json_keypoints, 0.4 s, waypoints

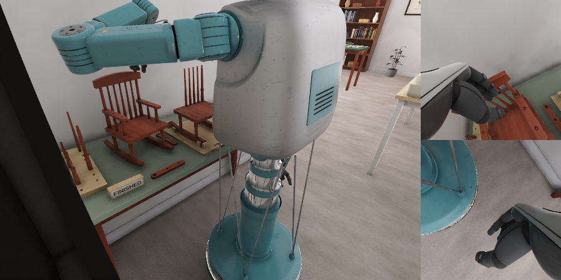R 36 -299 458, -66 -6 -75, 74 7 -67, 24, tips 15 19 124, 16 74 126, 6 43 74. L 472 230 1076, 2 -9 -100, -97 -22 0, 24, tips 15 -27 125, 23 -66 125, 7 -66 126. Base. Camera -372 647 1260, 63 -60 -49, -69 -73 0
{"right": {"points": [115.2, -291.7, 547.3, 19.1, -300.1, 472.6, 52.1, -297.2, 443.0], "thumb": [15.2, 19.4, 124.2], "index": [15.5, 74.1, 125.7], "middle": [6.3, 43.5, 74.5]}, "left": {"points": [469.8, 240.5, 1195.4, 450.9, 224.9, 1075.9, 493.5, 234.6, 1075.9], "thumb": [15.5, -27.2, 124.8], "index": [23.4, -66.1, 125.2], "middle": [6.8, -65.7, 125.6]}, "base": [0.0, 0.0, 0.000]}

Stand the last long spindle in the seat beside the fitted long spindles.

{"right": {"points": [115.2, -291.8, 547.3, 19.1, -300.3, 472.6, 52.2, -297.3, 442.9], "thumb": [15.0, 19.0, 125.0], "index": [15.5, 74.3, 125.7], "middle": [6.3, 43.5, 75.0]}, "left": {"points": [445.9, 337.5, 1176.4, 428.3, 318.5, 1057.2, 470.8, 328.8, 1057.3], "thumb": [15.4, -26.7, 124.7], "index": [23.4, -66.5, 125.0]}, "base": [-0.1, -0.1, 0.000]}
